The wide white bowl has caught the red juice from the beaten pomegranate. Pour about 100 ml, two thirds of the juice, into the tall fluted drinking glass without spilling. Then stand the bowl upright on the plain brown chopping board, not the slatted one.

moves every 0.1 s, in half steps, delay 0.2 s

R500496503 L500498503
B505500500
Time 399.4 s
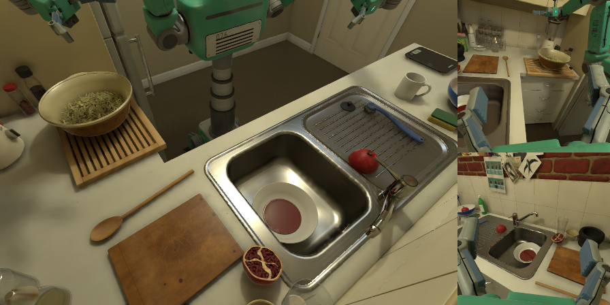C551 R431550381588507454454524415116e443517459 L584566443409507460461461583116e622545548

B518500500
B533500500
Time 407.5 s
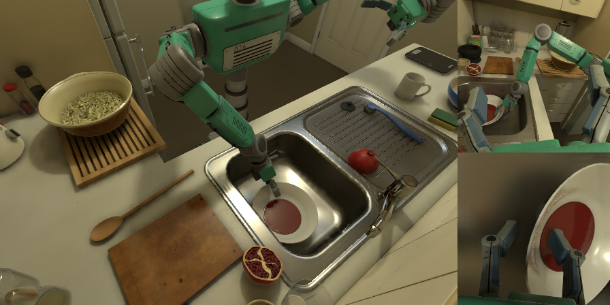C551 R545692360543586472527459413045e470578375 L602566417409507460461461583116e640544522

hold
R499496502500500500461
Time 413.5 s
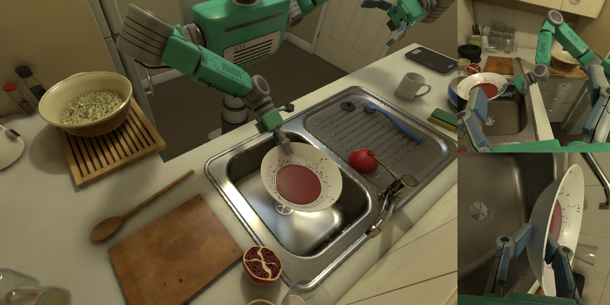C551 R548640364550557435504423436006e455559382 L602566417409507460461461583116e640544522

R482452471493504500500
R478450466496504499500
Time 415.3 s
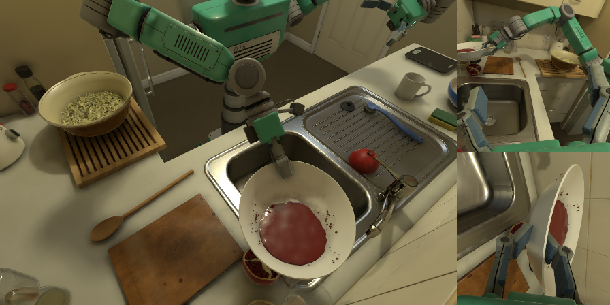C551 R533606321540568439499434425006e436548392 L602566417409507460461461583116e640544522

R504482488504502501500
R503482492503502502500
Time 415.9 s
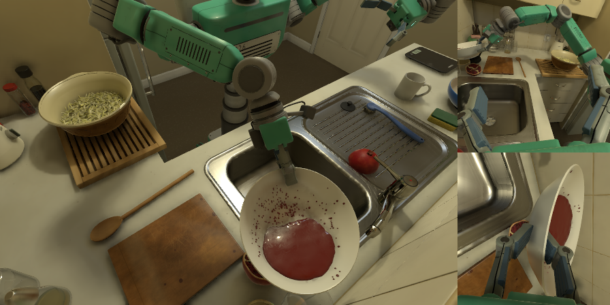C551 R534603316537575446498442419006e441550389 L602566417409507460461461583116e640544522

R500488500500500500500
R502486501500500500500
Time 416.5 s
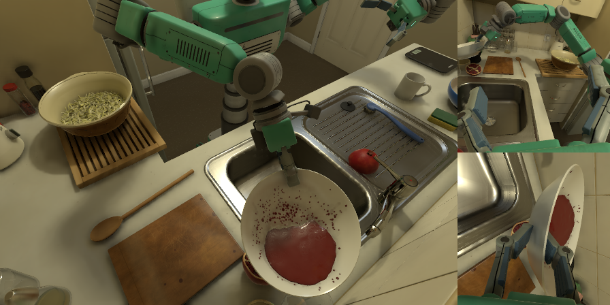C551 R534601314536579451499448414006e443552388 L602566417409507460461461583116e640544522

hold
hold
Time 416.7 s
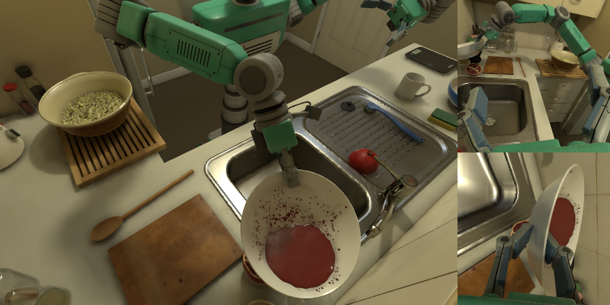C551 R534601314536580452499449414006e444552387 L602566417409507460461461583116e640544522

R500492503
hold
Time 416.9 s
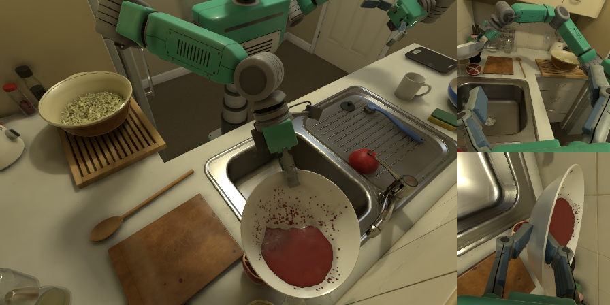C551 R534601314536580452499449414006e444552387 L602566417409507460461461583116e640544522

hold
hold
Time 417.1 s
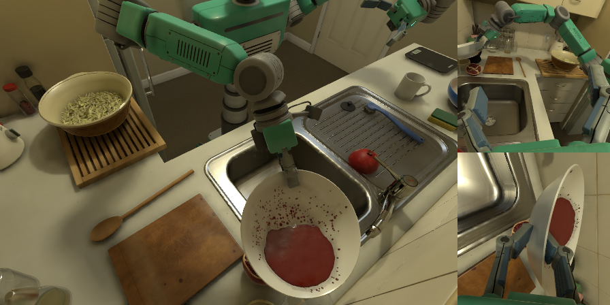C551 R534601314536580452499449414006e444552387 L602566417409507460461461583116e640544522

hold
hold
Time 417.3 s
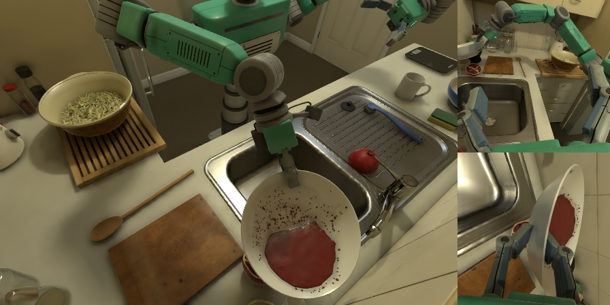C551 R534602314536580452499449414006e444552387 L602566417409507460461461583116e640544522

R501490506497500500500
hold
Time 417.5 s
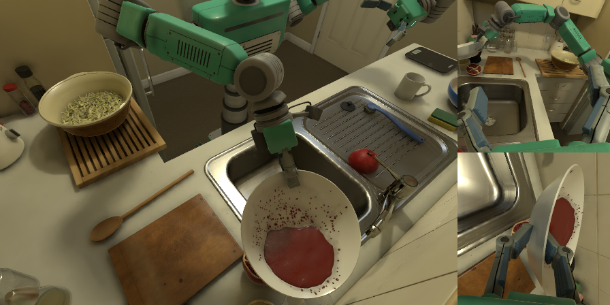C551 R534601314536580452499449414006e444552387 L602566417409507460461461583116e640544522

R501490506
hold
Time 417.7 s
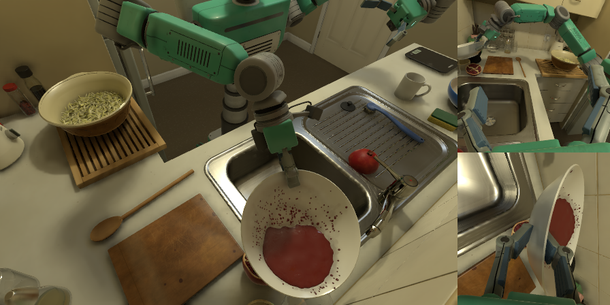C551 R534601314536581453499450414006e444552387 L602566417409507460461461583116e640544522

hold
hold
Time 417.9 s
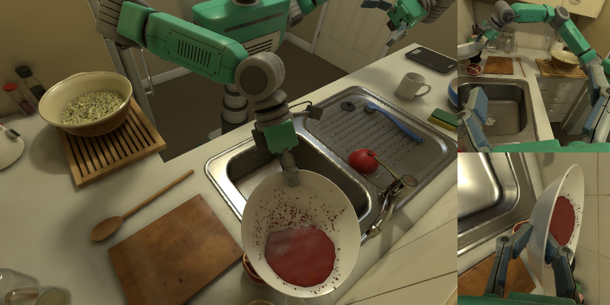C551 R534601314536581453499450414006e444552387 L602566417409507460461461583116e640544522

hold
hold
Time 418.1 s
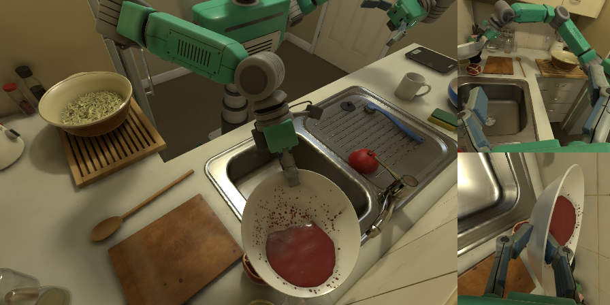C551 R534601314536581453499450414006e444552387 L602566417409507460461461583116e640544522

hold
hold
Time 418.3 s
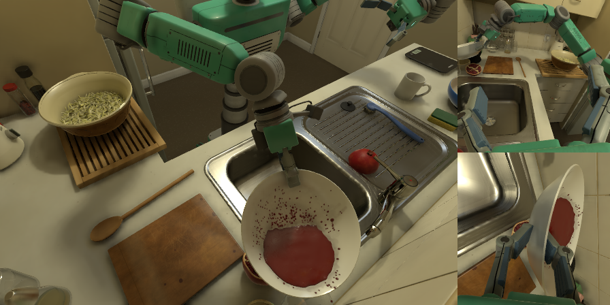C551 R534601314536581453499450414006e444552387 L602566417409507460461461583116e640544522

hold
hold
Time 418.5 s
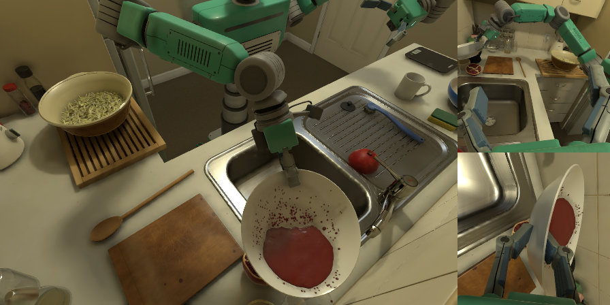C551 R534601314536581453499450414006e444552387 L602566417409507460461461583116e640544522

hold
hold
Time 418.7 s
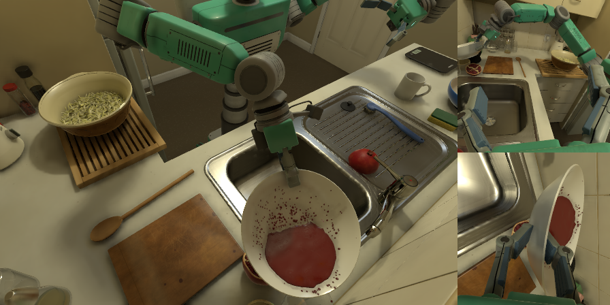C551 R534601314536581453499450414006e444552387 L602566417409507460461461583116e640544522

hold
R500490503497500500500
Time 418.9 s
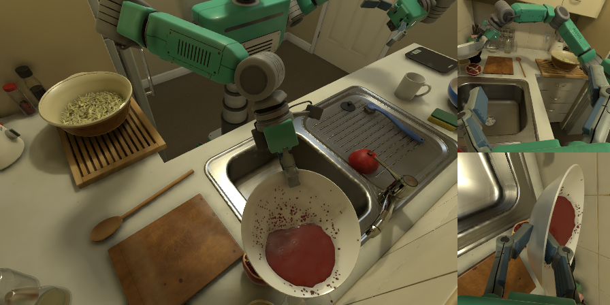C551 R534601314536581453499450414006e444552387 L602566417409507460461461583116e640544522

R503488500502500501500
R505488496504502501500
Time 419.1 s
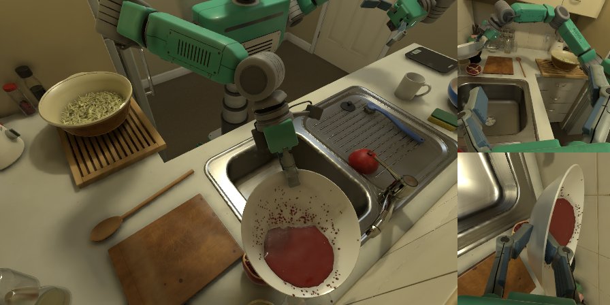C551 R534601314536581453499450413006e444552387 L602566417409507460461461583116e640544522

R505488494504502501500
R504486495503500502500
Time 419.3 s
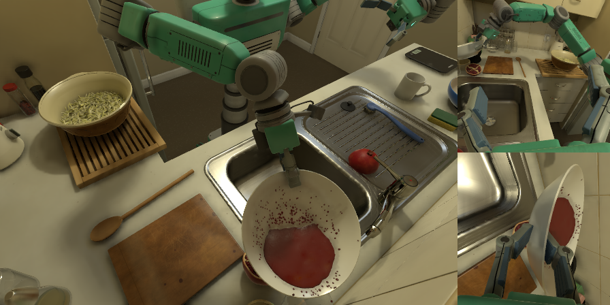C551 R535601313535582455499453412006e445553387 L602566417409507460461461583116e640544522

R504484498502500501500
R504486501502500501500
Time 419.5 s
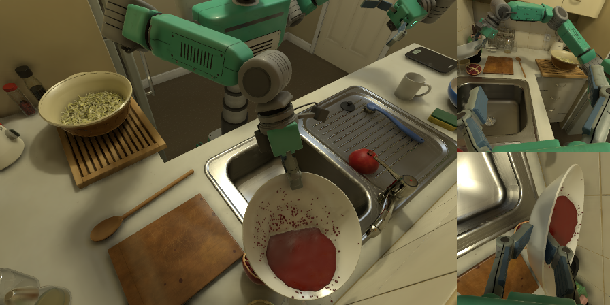C551 R535600312534584458499456410006e447553386 L602566417409507460461461583116e640544522

R503486502500500500500
R503486502498500499500
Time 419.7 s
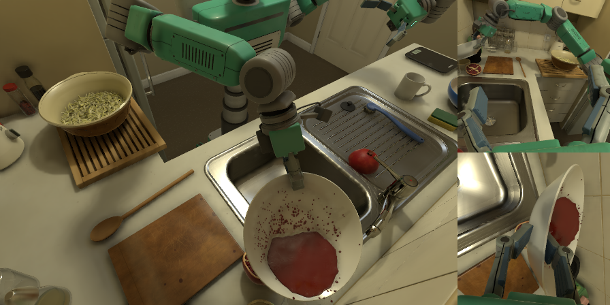C551 R536600311534585460499458409006e449554385 L602566417409507460461461583116e640544522

R499488502498500499500
R499488502499500502500
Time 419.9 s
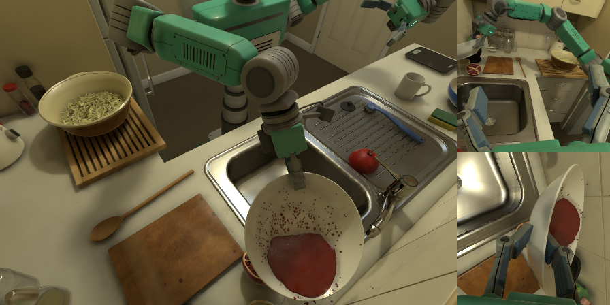C551 R536599311534586462500460409006e450554385 L602566417409507460461461583116e640544522

hold
R502490504497500500500
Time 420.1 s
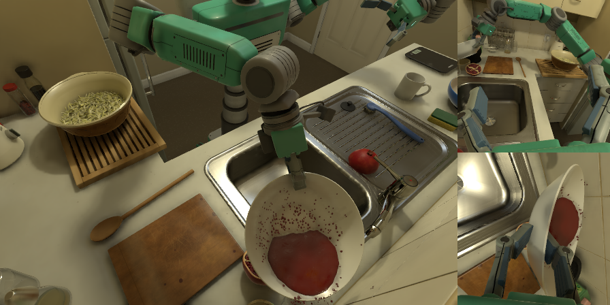C551 R536598311534586463500461408006e451555385 L602566417409507460461461583116e640544522

R500488503
R500488503498500499500
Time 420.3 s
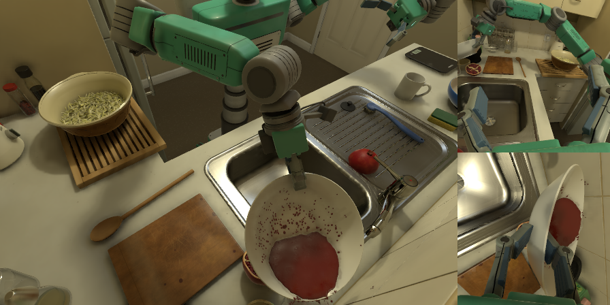C551 R536598311533587463500461408006e451555385 L602566417409507460461461583116e640544522

hold
R500490503497500500500
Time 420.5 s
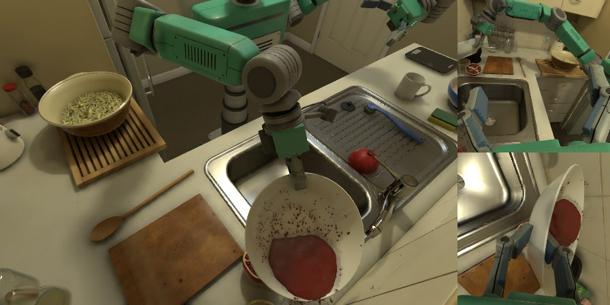C551 R536598310533587464500462408006e452555385 L602566417409507460461461583116e640544522

R500488503497500500500
hold
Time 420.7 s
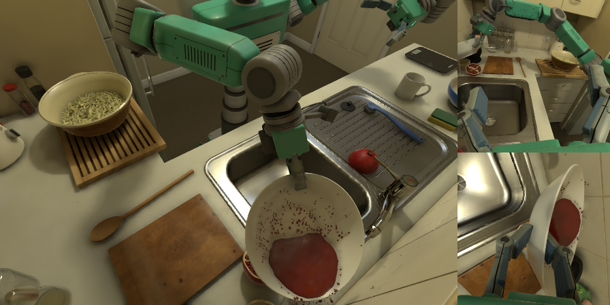C551 R536598310534587465500463407006e452555384 L602566417409507460461461583116e640544522

R499490504497500500500
R499490504
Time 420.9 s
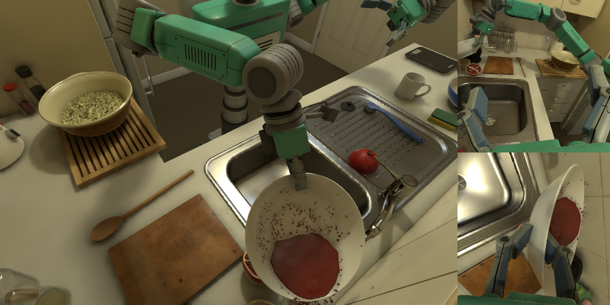C551 R536597310533588465500463407006e453555384 L602566417409507460461461583116e640544522

R500488503497500500500
R500488503500500500500
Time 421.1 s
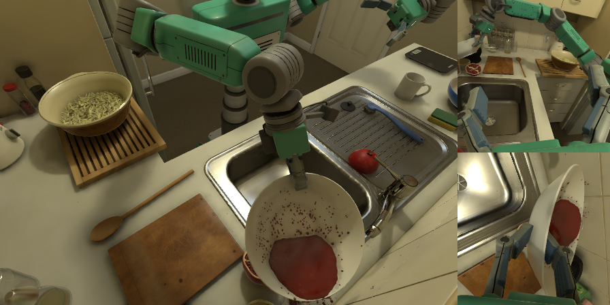C551 R536597310533588466500464407006e453555384 L602566417409507460461461583116e640544522

R500490503
R500492503
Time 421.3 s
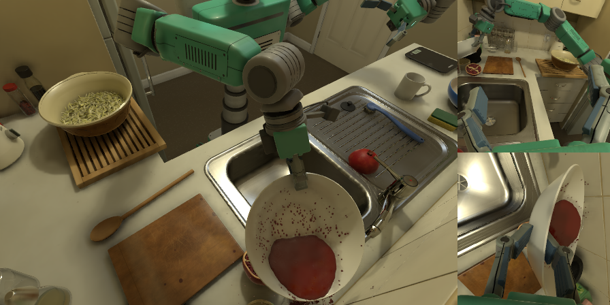C551 R536597310533588467500464407006e453555384 L602566417409507460461461583116e640544522

R500490503497500500500
R500488503
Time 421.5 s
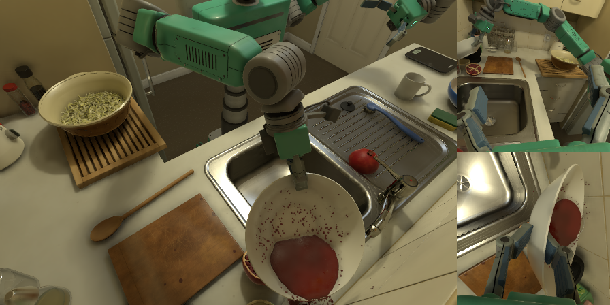C551 R536597310533589468500466406006e454556384 L602566417409507460461461583116e640544522

R500488503497500500500
R500488503498500499500
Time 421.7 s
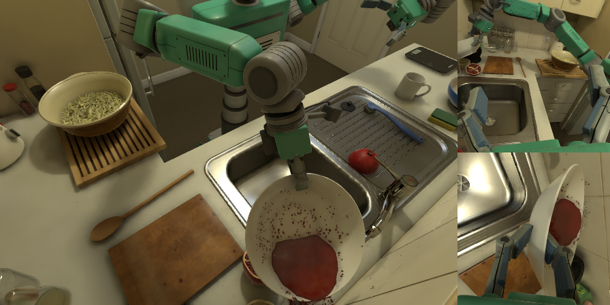C551 R536597310533589468500466406006e455556384 L602566417409507460461461583116e640544522

hold
R499490502499500502500
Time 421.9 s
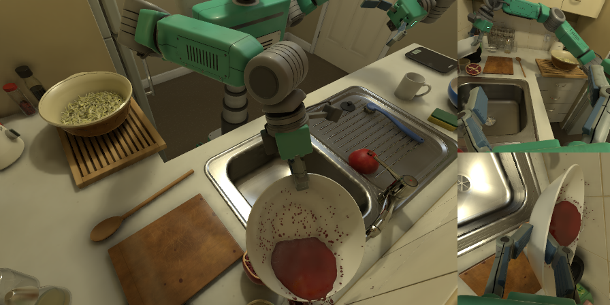C551 R536596309533589469500467406006e455556384 L602566417409507460461461583116e640544522

R499490502
R500488503497500500500
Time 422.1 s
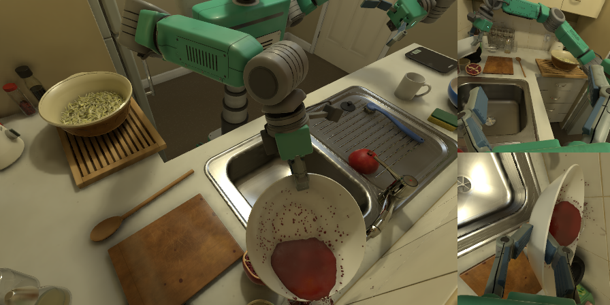C551 R536596309533589469500468405006e455556384 L602566417409507460461461583116e640544522

R500490503498500499500
R500490503500500500500
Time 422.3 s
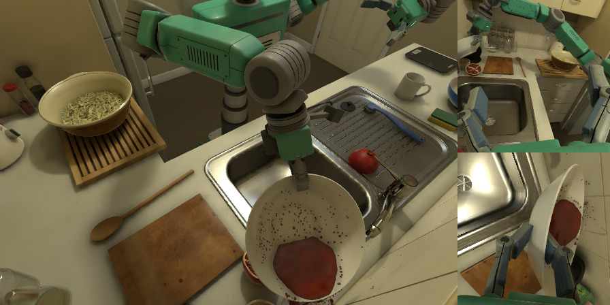C551 R536596309532590470500468405006e457556384 L602566417409507460461461583116e640544522

R500490503
R502488501497502500500
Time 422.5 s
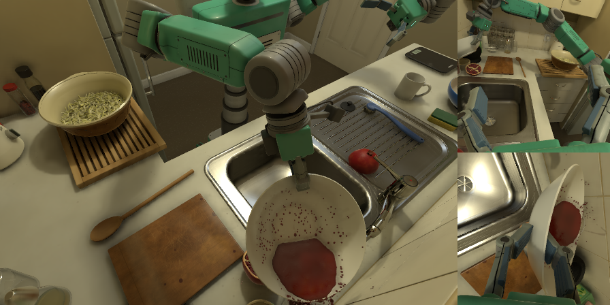C551 R536595309533590471500469405006e457557384 L602566417409507460461461583116e640544522

R500488503500500500500
R500488503
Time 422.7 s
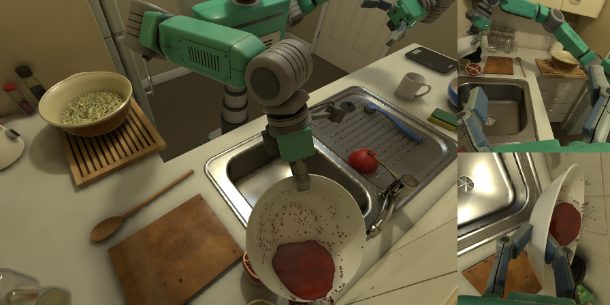C551 R536595308532590472500470405006e458557383 L602566417409507460461461583116e640544522

hold
R500488503499502502500
